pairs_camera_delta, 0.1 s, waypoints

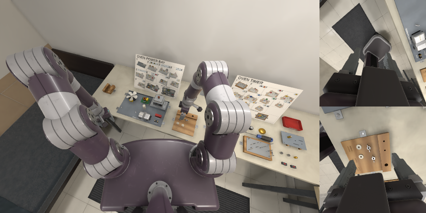R 176 43 879, -1 49 87, 34 -82 46, 94. L -334 97 752, 0 49 87, 88 -41 23, 62. Base. Camera 908, -1 -49 -87

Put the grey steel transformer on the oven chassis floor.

R: position x=+116 y=-48 z=+9 rotation rx=-0.6 ry=-0.1 rz=-1.2 | L: position x=+0 y=-1 z=+0 rotation rx=+0.1 ry=+0.3 rz=-0.3 | base forward=+0 left=-1 turn_left=+0.0
